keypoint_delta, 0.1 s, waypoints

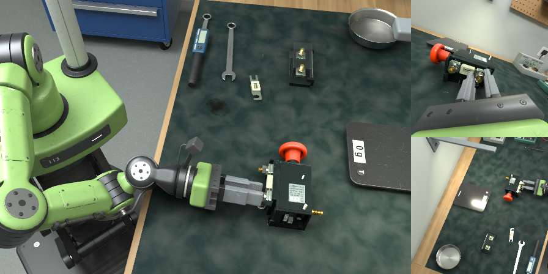R 101 714 390, 98 8 -16, -9 -50 -86, 24. Camera 1672, 0 80 59, 100 0 0

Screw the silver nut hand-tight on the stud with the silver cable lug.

R500499499499496492501507509
